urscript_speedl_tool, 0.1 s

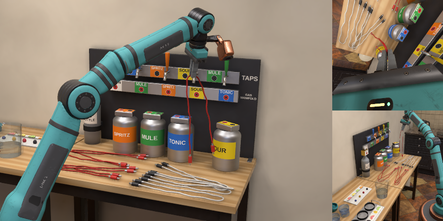R 115 282 1751, -8 95 29, -37 -30 88, 5. Camera 1493, 1 24 97, 100 -3 0

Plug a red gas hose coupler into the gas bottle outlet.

speedl(in_tool([0.099, 0.024, 0.205, -0.05, 0.04, 0.00]), a=5)
rq_move(255)
